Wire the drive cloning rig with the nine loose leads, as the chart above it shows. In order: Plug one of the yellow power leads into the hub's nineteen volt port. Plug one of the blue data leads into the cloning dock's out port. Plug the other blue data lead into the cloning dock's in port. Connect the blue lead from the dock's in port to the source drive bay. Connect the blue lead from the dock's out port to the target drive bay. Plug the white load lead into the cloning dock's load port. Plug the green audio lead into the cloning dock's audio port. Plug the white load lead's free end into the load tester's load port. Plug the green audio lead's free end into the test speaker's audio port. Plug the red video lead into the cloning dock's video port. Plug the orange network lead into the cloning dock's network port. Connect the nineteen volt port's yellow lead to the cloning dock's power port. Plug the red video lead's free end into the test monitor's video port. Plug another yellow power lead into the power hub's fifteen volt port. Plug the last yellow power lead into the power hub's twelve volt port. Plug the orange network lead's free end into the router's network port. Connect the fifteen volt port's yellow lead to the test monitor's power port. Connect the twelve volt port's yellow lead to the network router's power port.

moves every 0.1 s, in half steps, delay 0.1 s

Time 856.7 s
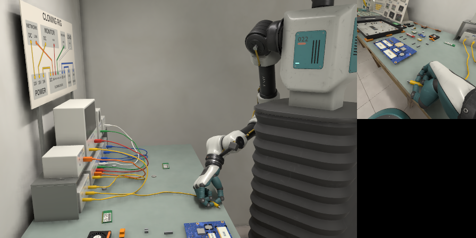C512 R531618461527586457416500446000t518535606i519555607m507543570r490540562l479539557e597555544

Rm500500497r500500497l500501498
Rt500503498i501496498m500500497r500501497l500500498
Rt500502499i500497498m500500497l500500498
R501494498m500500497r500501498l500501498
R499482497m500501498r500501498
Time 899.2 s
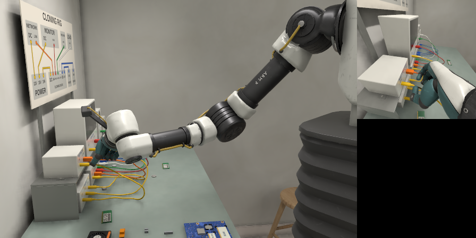C512 R439579459445583508502492600008t517530606i518564608m506544574r490541566l478539560e538546459

R614514514496498494500
R623524513495494496500t499489501i499512500
R623532513495490496500t497481508i498520508
R621538513494488498500t497482508i498517508
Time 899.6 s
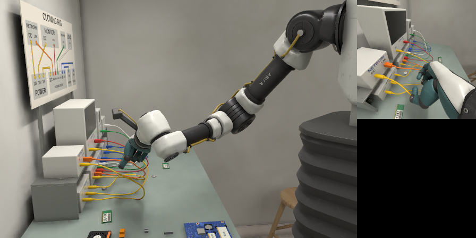C512 R460583462447585504499495600017t517525607i517570608m506544574r490541566l478539560e550545477

R617538511494488498500i499510506
R611536511494490498500t500495502
R596530509494490498500
R576526506496492498500
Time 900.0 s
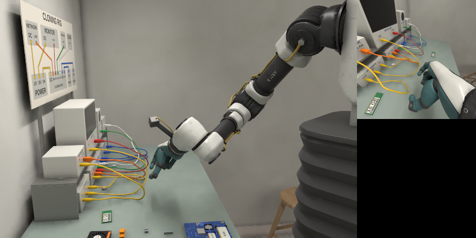C512 R482590464448585497492498600039t515510615i515584616m506544574r490541566l478539560e563538494

R556520502498494499500
R533512499
R516504498
hold
